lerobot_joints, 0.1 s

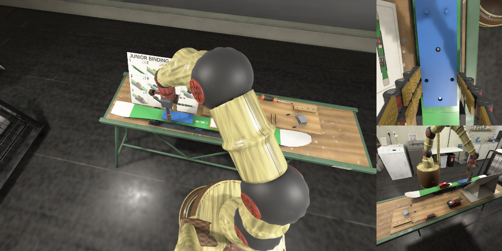R joints -38 20 32 86 0 43 131, 499 361 90, -1 -1 -100, -100 6 1, 57. Torso joints 257. Base. Camera 40 205 870, 46 6 -89, 14 -99 0
{"j1.pos": -37.6, "j2.pos": 19.8, "j3.pos": 31.9, "j4.pos": 85.6, "j5.pos": 0.0, "j6.pos": 42.9, "j7.pos": 130.8, "grip.pos": 43, "t1.pos": 256.7, "forward.pos": 0.0, "left.pos": 0.0, "turn_left.pos": 0.0}

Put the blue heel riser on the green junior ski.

{"j1.pos": -37.6, "j2.pos": 20.2, "j3.pos": 32.2, "j4.pos": 85.5, "j5.pos": -0.1, "j6.pos": 42.2, "j7.pos": 130.8, "grip.pos": 36, "t1.pos": 256.7, "forward.pos": -0.2, "left.pos": 0.2, "turn_left.pos": 0.0}
